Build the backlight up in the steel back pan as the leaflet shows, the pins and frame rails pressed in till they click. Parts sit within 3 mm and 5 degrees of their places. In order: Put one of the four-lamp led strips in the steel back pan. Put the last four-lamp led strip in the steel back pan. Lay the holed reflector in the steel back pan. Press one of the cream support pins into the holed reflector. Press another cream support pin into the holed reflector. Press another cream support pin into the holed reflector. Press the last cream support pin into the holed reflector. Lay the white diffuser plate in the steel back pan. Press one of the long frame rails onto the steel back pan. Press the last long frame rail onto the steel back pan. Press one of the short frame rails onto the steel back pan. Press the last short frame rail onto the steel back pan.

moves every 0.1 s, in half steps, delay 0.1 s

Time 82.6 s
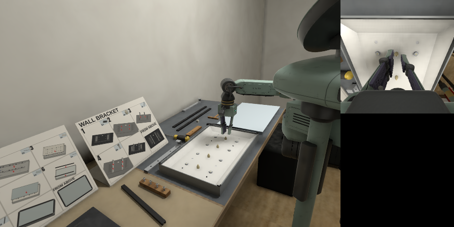C520 R565620496497600502579504439016e654574477

R586468547523500531500
R597478551525500532500
R604480555528500534500
R606484556528500536500
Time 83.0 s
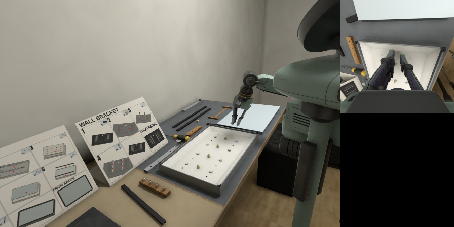C520 R582612506476595518575530441014e675584461

R606488556528500536500
R606490558528502536500
R606492558528502536500
R608498558530500536500
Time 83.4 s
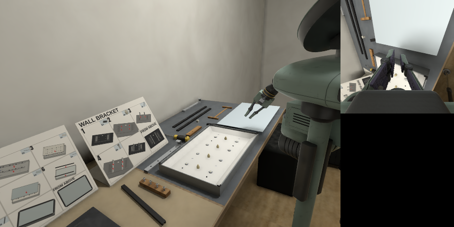C520 R605609518452579537562561451014e687608440

R608500556530500536500
R606502554528500534500
R604504556528502534500
R604510556528502536500
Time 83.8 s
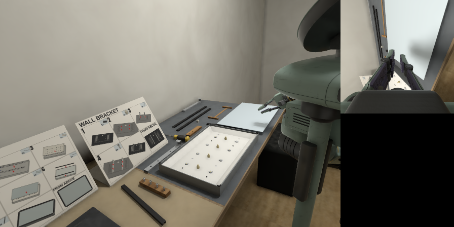C520 R629608530433554551542584467014e685630429

R606514554528500536500
R595518550525500532500
R578524542522502525500
R556534532517502518500
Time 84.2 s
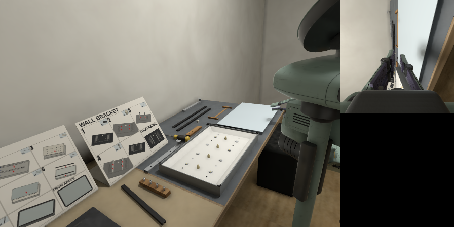C520 R652611541423524559518597485014e678642430

R535544519510502513500
R513550508
R505554503
R500550500500500500500
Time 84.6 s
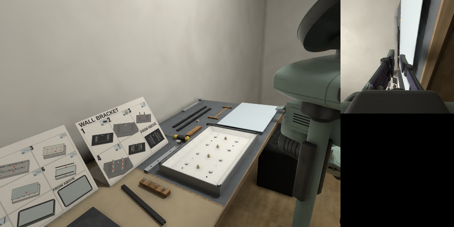C520 R660620546421510561508599493014e674647432

R500542500
R500530500
R498518500
R498508500
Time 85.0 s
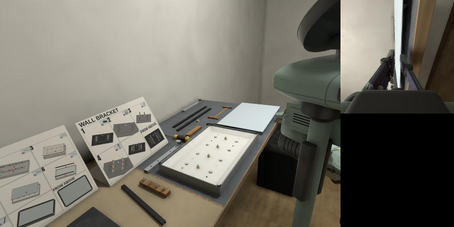C520 R660629546421510561508599494014e671651431

R500504500
hold
hold
hold
R493500505
